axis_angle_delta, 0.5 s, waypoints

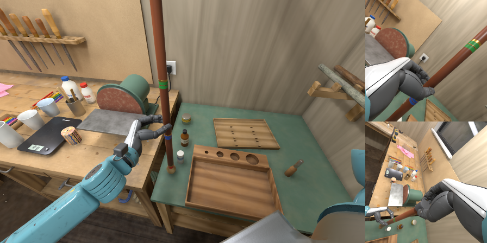R 444 -110 696, 0 0 -100, 93 36 0, 19, tips 15 30 124, 21 64 125, 4 63 125. L 447 -103 316, 14 -99 -9, -99 -14 0, 18, tips 14 -29 124, 20 -62 125, 3 -62 125. Base. Head -22 44. Camera 121 -31 638, 67 -27 -69, -38 -93 0

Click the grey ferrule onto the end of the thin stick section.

right position: 0.0 -0.1 -1.1; rotation: 0.06 0.99 0.08 0.1; gripper: 0.4; thumb: 0.3 1.9 -0.5; index: -0.1 -1.3 -0.5; middle: 0.0 -0.7 -0.3
left position: 0.1 0.0 -0.3; rotation: 0.95 0.18 0.27 0.3; gripper: 0.3; thumb: -0.1 -3.7 -1.7; index: 0.0 2.4 -1.0; middle: 0.2 1.4 -0.6
base: 0.0 0.0 0.0
